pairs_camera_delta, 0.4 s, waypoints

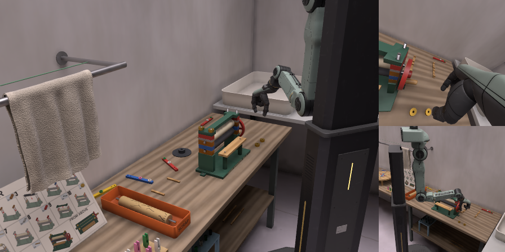R 378 -78 1885, 3 93 38, -50 -31 81, 30, tips 19 22 148, 20 91 150, 8 52 90, -13 49 80. Base. Camera 866, -3 -92 -39

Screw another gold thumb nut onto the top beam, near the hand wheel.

position x=+33 y=+111 z=+80 rotation rx=+1.2 ry=+14.8 rz=+5.4 grip=+1 thumb thumb_x=+0 thumb_y=+0 thumb_z=+0 index index_x=+0 index_y=+0 index_z=+0 middle middle_x=+0 middle_y=+0 middle_z=-1 ring ring_x=+0 ring_y=+0 ring_z=+0 | base forward=+0 left=+0 turn_left=+0.0
